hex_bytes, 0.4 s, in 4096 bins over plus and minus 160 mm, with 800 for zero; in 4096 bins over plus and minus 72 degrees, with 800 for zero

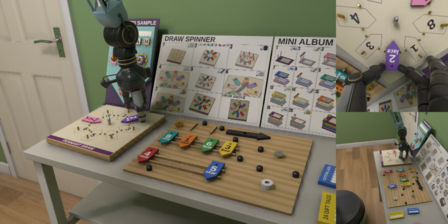R -134 446 1026, 9 99 6, -24 -3 97, 30, tips 0 -28 175, 30 97 176, 0 25 178, -30 95 176. Camera 495, -3 40 92, 100 8 0

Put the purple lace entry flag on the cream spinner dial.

7FF7FF800800800800C928007AA80F80081380280084F80E800800800
